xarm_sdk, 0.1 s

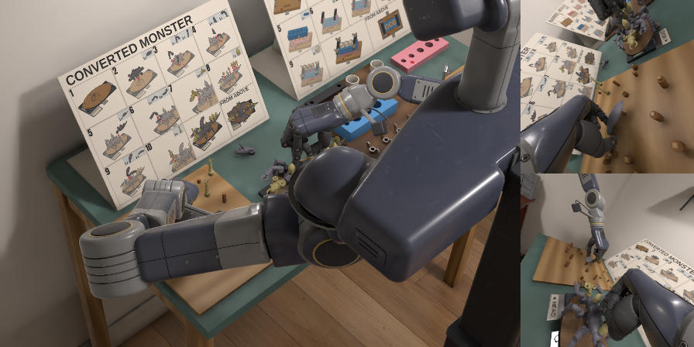R 445 -85 86, 13 33 -93, 48 80 35, 0, tips 21 44 80, 18 45 124, 6 44 75, -10 40 66, -22 39 60. L 504 172 32, 17 9 -98, -53 84 -1, 10, tips 15 -29 125, 15 -65 125, 7 -43 74, -10 -40 66, -21 -39 59. Base. Camera -402 787 1345, 50 -46 -73, -66 -75 1
right.set_servo_cartesian([445.1, -85.2, 86.1, 159.4, -3.2, 150.1])
right.set_gripper_position(0)
right.move_thumb(21.0, 43.5, 80.4)
right.move_index(17.6, 45.4, 123.6)
right.move_middle(6.0, 43.8, 74.6)
right.move_ring(-9.9, 39.9, 66.0)
right.move_little(-22.4, 38.6, 59.9)
left.set_servo_cartesian([504.0, 171.7, 32.2, -179.1, 10.9, -147.5])
left.set_gripper_position(92)
left.move_thumb(14.7, -28.7, 124.5)
left.move_index(15.0, -64.8, 125.2)
left.move_middle(6.6, -43.4, 74.1)
left.move_ring(-9.9, -40.1, 66.0)
left.move_little(-21.4, -38.9, 59.3)
base.move(0.0, 0.0, 0.0)

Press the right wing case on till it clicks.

right.set_servo_cartesian([444.3, -85.4, 77.6, 160.6, -3.4, 150.4])
right.move_thumb(21.0, 43.9, 80.1)
right.move_index(16.6, 48.6, 124.6)
right.move_middle(6.0, 43.2, 74.8)
right.move_ring(-10.0, 39.9, 66.6)
right.move_little(-22.0, 38.6, 60.6)
left.set_servo_cartesian([505.2, 172.2, 32.2, -179.2, 10.8, -147.5])
left.move_thumb(14.7, -28.8, 124.5)
left.move_index(14.7, -64.6, 125.1)
left.move_middle(6.6, -43.3, 74.1)
left.move_ring(-9.9, -40.2, 66.0)
left.move_little(-21.2, -38.9, 59.4)
base.move(0.1, 0.1, 0.0)
